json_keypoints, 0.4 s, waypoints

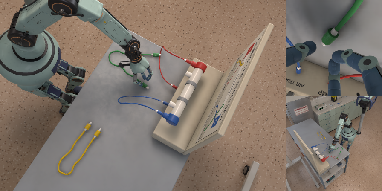R 537 -51 57, 39 -24 -89, 46 89 -3, 19, tips 0 -38 146, 5 2 145, -8 5 147. Base. Camera 518 -580 1393, 2 31 -95, 98 16 7
{"arm": {"points": [490.3, -22.6, 164.2, 527.6, -68.2, 57.8, 545.8, -33.4, 56.6], "thumb": [0.0, -37.9, 145.9], "index": [5.2, 2.2, 144.7], "middle": [-8.3, 4.7, 147.3]}, "base": [0.0, 0.0, 0.000]}

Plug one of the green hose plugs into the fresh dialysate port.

{"arm": {"points": [489.9, -23.8, 119.7, 527.3, -68.8, 13.3, 544.9, -35.9, 12.1], "thumb": [0.0, -37.5, 145.9], "index": [3.5, 2.2, 144.1], "middle": [-6.4, 3.9, 146.2]}, "base": [0.1, 0.0, 0.000]}
